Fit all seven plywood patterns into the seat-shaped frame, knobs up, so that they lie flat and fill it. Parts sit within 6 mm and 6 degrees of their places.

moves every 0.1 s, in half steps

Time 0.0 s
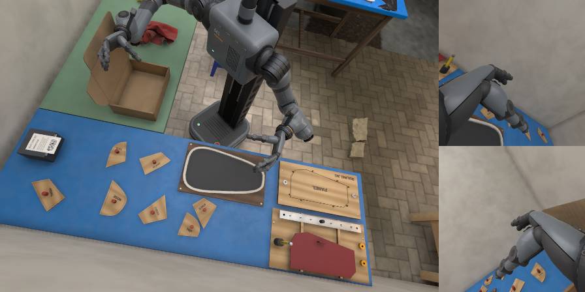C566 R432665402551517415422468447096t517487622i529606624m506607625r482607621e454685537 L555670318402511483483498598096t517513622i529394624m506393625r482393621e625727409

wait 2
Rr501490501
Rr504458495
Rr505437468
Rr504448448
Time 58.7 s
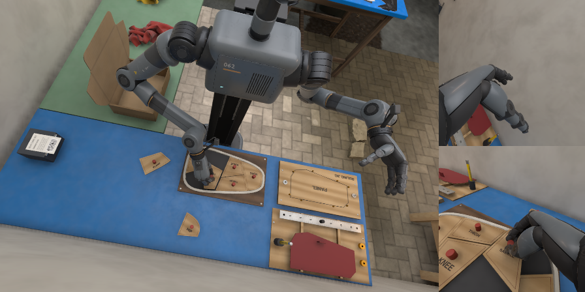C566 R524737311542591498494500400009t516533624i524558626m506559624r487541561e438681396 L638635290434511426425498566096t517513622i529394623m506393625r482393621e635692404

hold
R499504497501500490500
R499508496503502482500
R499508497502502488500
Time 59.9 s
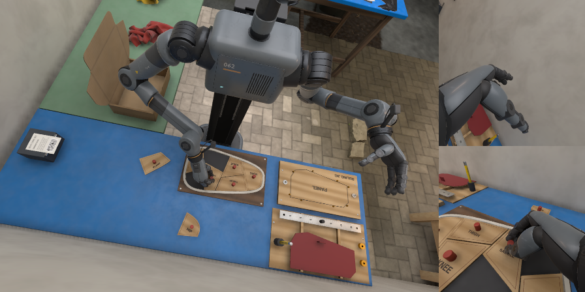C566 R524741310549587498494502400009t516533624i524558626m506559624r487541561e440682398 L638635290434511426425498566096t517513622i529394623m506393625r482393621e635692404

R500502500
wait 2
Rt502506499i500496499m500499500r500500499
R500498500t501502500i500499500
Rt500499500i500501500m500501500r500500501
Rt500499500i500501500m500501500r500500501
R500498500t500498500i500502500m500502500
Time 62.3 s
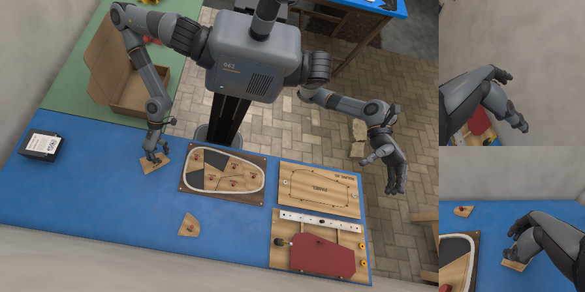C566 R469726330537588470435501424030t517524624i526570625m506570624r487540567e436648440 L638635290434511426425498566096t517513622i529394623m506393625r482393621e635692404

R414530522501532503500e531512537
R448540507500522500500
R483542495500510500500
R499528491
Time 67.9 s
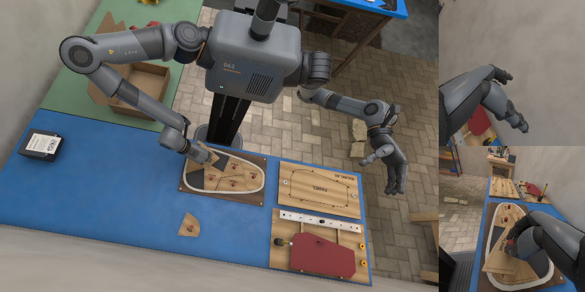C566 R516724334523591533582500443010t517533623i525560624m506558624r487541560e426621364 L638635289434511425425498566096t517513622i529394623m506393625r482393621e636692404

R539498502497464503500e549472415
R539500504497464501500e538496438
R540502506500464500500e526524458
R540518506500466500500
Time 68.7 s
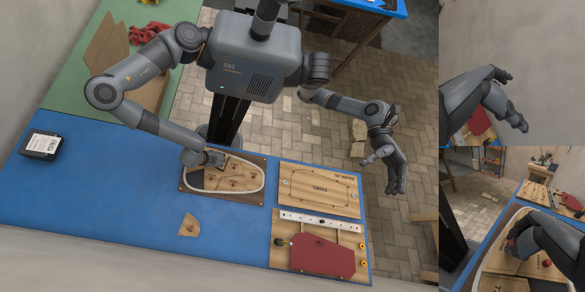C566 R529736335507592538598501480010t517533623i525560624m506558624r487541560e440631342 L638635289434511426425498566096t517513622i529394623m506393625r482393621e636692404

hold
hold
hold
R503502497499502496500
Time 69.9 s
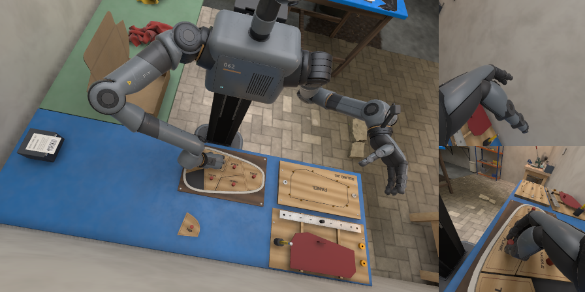C566 R530741335512592537597497477009t517533623i525560624m506558624r487541560e440637343 L638635289434511426425498566096t517513622i529394623m506393625r482393621e636692404

hold
R500500500
hold
Rt501504500m500498500
Rt500501500i500499500m500499500
R500498500t500499500i500501500m500501500
Ri500502500m500502500
Rt500498500i500502500m500503500
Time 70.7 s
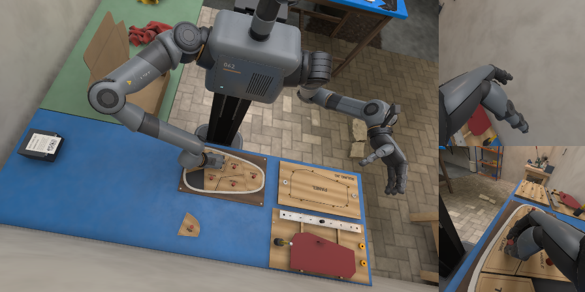C566 R530741335511592537597497477012t517532624i525561624m506559625r487541560e440637343 L638635290434511426425498566096t517513622i529394623m506393625r482393621e636692404

R500498500t500498500i500503500m500503500
R500494500t500494500i501506500m500507500r500500501
R500482500t500493500i501507500m500508500r500499503e498484499
R500466500m500507500r500499505e498472499
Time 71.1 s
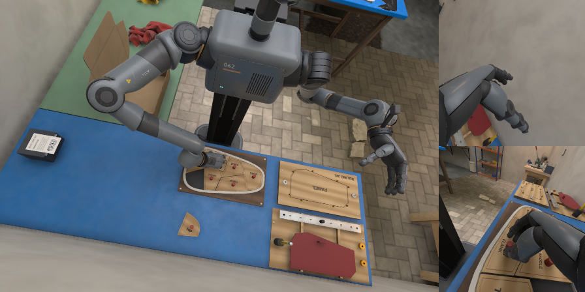C566 R530738335512592537597497477025t517526624i525568624m506567625r487541562e439636343 L638635290434511426425498566096t517513622i529394623m506393625r482393621e636692404

R500446500e492460506
R499434502r500500503e485456514
R499440502e487462515
R499458502r500500501
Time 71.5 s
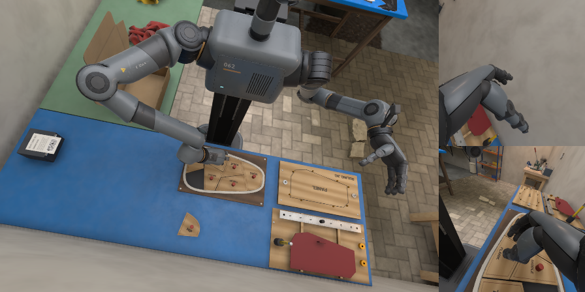C566 R530725335512592537597497477029t517524624i526569624m506569625r487540566e437626345 L638635290434511426425498566096t517513622i529394623m506393625r482393621e636692404

R500478500
hold
hold
hold
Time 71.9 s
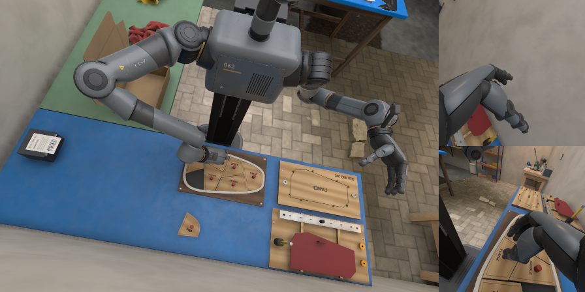C566 R530723335512592537597497477029t517524624i526569624m506569625r487540566e436625346 L638635290434511426425498566096t517513622i529394623m506393625r482393621e636692404

hold
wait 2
R499502496500502500500
R497504489501506503500
R493506481503510505500e500504500
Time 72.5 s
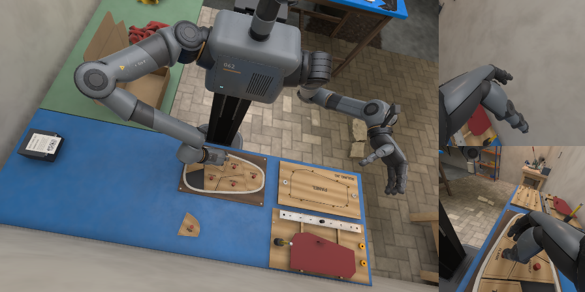C566 R530724333512592538597498474029t517524624i526569624m506569625r487540566e436625346 L638635290434511426425498566096t517513622i529394623m506393625r482393621e636692404

R492508472502514507500e497510503
R490510464503518509500e497514503
R488510457503522511500e497512501
R484512449503528511500e497510503
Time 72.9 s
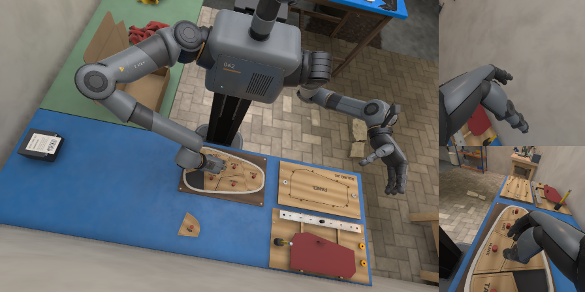C566 R527726324510592538591506460029t517524624i526569624m506569625r487540566e436627346 L638635290434511426425498566096t517513622i529394623m506393625r482393621e635691404

R482512444503532511500e497512503
R480514437505536512500e496516505 Le503506497
R477512432503540511500e496518507
R476510430501544511500
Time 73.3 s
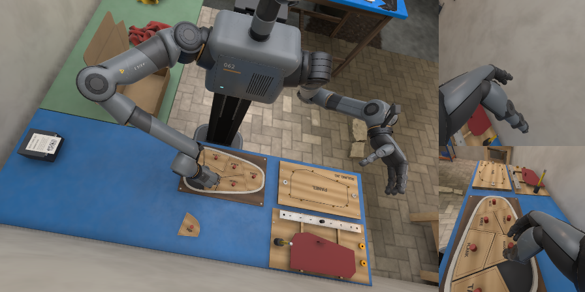C566 R523729312513592538578515439029t517524624i526569624m506569625r487540566e435631347 L638635290434511426425498566096t517513622i529394623m506393625r482393621e636692404

R472510427500546508500
R471508424500548506500e496518507
R469506425498550506500e496516507
R467504425497552503500e495520509
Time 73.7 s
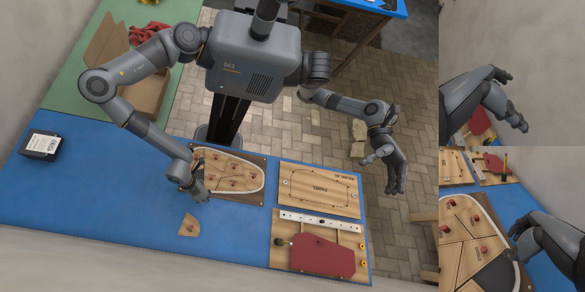C566 R515731293522593531546518413029t517524624i526569624m506569625r487540566e434634348 L638635290434511426425498566096t517513622i529394623m506393625r482393621e635692404

R464502428496552501500e495524511
R464500432492552498500e494522513
R466498435492550493500e494522513
R466496439492546491500e494520513
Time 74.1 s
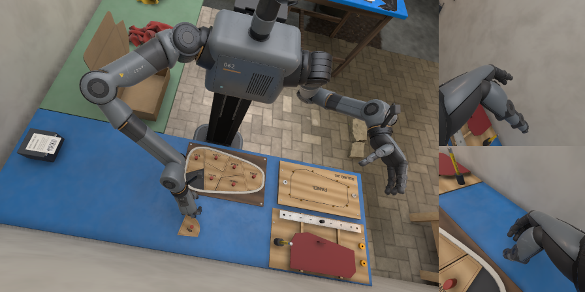C566 R508731278533593516510513401029t517524624i526569624m506570625r487540566e433639351 L638635290434511426425498566096t517513622i529394623m506393625r482393621e635692404

R467494446490544491500e498518508
R467494452488540490500e498516508
R469494457490536491500e497516510
R471494464491532489500e497516510
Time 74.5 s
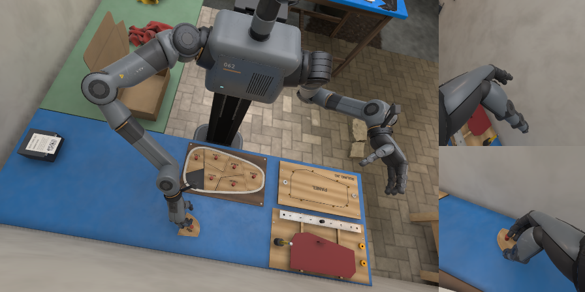C566 R501729268541591500485507401029t517524624i526569624m506570625r487540566e433642352 L638635290434511426425498566096t517513622i529394623m506393625r482393621e635692404

R476492470491528489500e498514508
R479494475490524491500e498512508
R483494480492520491500e498510506
R488496486494514492500e499508504
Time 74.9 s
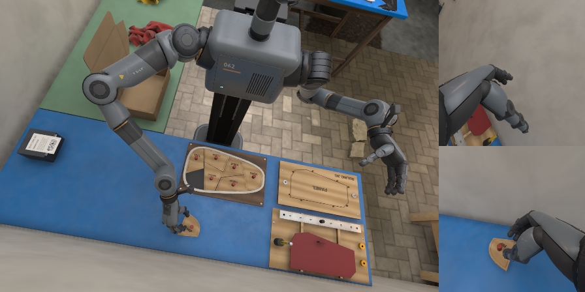C566 R496728261547587485466502406029t517524624i526569624m506570625r487540566e432644354 L638635290434511426425498566096t517513622i529394623m506393625r482393621e635692404

R489498488495510494500e499506504
R494498494497506497500
hold
hold
hold
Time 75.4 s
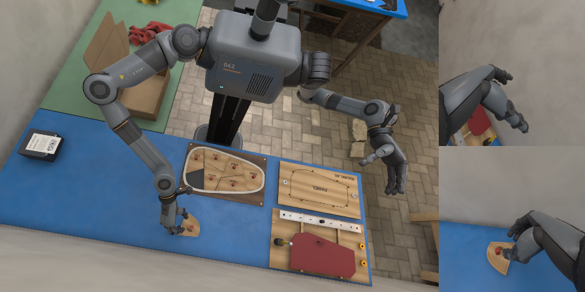C566 R495727260548586481462501407029t517524624i526569624m506570625r487540566e432645355 L638635290434511426425498566096t517513622i529394623m506393625r482393621e635692404

R500500500
R500502500
R507514498
R516528495
R519534491502502501500
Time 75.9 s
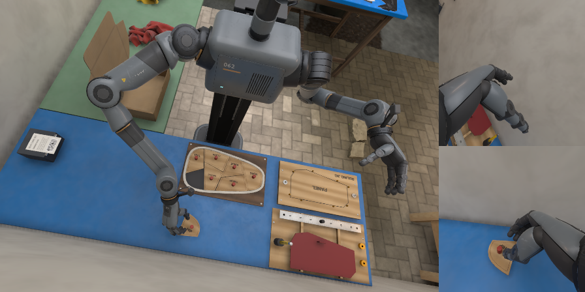C566 R497732259548586481462501407029t517524624i526569624m506570625r487540566e434648354 L638635290434511426425498566096t517513622i529394623m506393625r482393621e635692404

R519530493
R511520497
hold
R500500500
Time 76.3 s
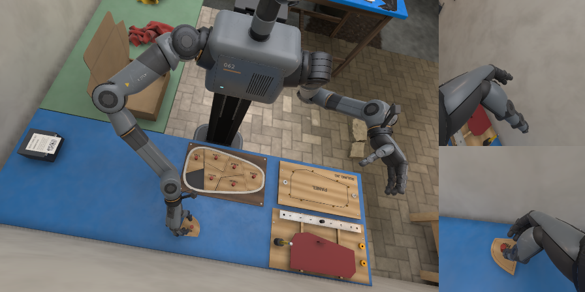C566 R499735259547586482462501408029t517524624i526569624m506570625r487540566e436652352 L638635290434511426425498566096t517513622i529394623m506393625r482393621e635692404

hold
Rt500503500i500499500m500498500
R507512498t500506500i500496500m500495500
R514528494497500501500m500495500
R517536493t500505500i500496500m500495500e522528490
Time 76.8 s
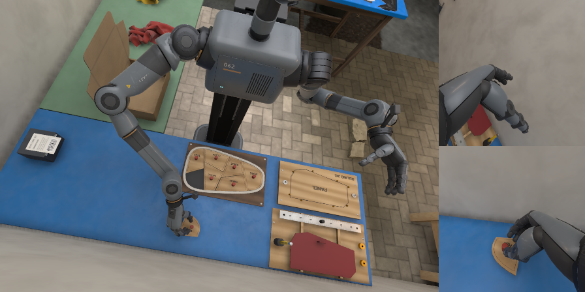C566 R501738258547586481462501408021t517528624i525566624m506566625r487540566e438655351 L638635290434511426425498566096t517513622i529394623m506393625r482393621e635692404

R517534493t500505500i500496500m500495500
R512522495t500505500i500496500m500495500
R506514500t500505500i500496500m500495500
Rt500505500i500496500m500495500
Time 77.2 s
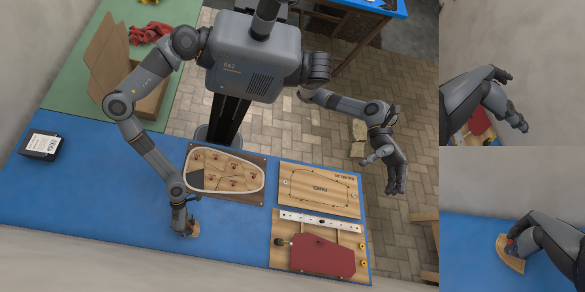C566 R503743257547586481462500408011t517533624i525562625m506560625r487540566e441659350 L638635289434511426425498566096t517513622i529394623m506393625r482393621e635692404

Rt500502499i500499500m500499500
Rt500505498i500499499m500498499r500500498
Rr500500497
Rt500507498i500497499m500496498
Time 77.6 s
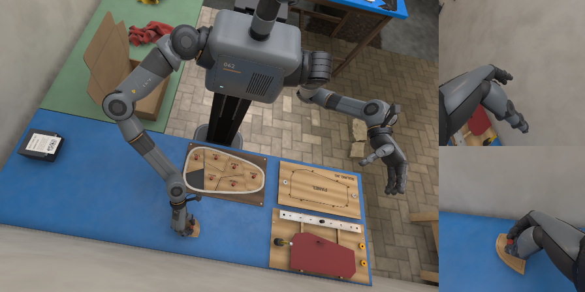C566 R503743257547586480462500408010t517534624i525562624m506559625r487540565e441659350 L638635290434511426425498566096t517513622i529394623m506393625r482393621e635692404

R500502500m500496499r500500497
hold
hold
R500474500t501506499r500501498
R500444500
